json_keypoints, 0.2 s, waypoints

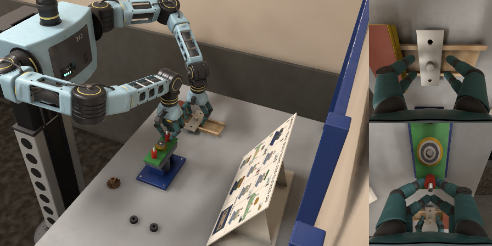R 447 63 128, 0 -1 -100, -100 0 0, 13, tips 19 -15 131, 19 14 131, -19 6 128, -19 -6 128. L 453 295 40, 0 0 -100, 100 -1 0, 58, tips 19 37 131, 19 -37 131, -19 -37 131, -19 37 131. Base. Camera 936 -879 1035, -32 71 -63, 90 43 1
{"right": {"points": [446.8, 63.3, 248.4, 463.9, 62.5, 128.5, 430.6, 62.6, 128.4], "thumb": [18.9, -15.4, 131.0], "index": [18.6, 14.2, 131.0], "middle": [-18.6, 6.4, 127.6], "ring": [-18.6, -6.4, 127.5]}, "left": {"points": [453.4, 295.1, 159.8, 492.2, 294.3, 39.7, 414.1, 295.2, 39.9], "thumb": [18.6, 37.2, 130.7], "index": [18.6, -37.1, 131.3], "middle": [-18.6, -37.1, 131.1], "ring": [-18.6, 36.9, 131.0]}, "base": [0.0, 0.0, 0.000]}

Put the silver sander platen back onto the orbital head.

{"right": {"points": [447.7, 62.1, 247.0, 457.6, 62.4, 127.0, 437.1, 62.5, 127.0], "thumb": [18.9, -7.7, 128.5], "index": [18.6, -0.1, 125.1], "middle": [-18.6, 2.2, 125.8], "ring": [-18.6, -2.2, 125.8]}, "left": {"points": [451.1, 294.4, 144.6, 492.5, 294.1, 24.7, 410.2, 294.3, 24.5], "thumb": [18.6, 39.3, 130.6], "index": [18.6, -39.4, 131.3], "middle": [-18.6, -39.4, 131.1], "ring": [-18.6, 39.5, 131.0]}, "base": [-0.2, 0.0, 0.000]}
